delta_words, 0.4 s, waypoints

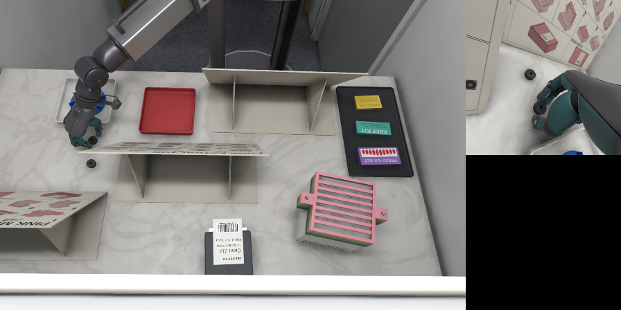R -413 885 433, 0 100 0, -61 0 -79, 30, tips 14 25 122, 24 69 122, 6 70 122, -8 28 66, -18 31 58. Base. Camera 902, 2 92 40, 100 -3 0

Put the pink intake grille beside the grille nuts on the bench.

R up 36 near 1 open 7t501497500i500503500m500503500r500502510l500501510 B500500500
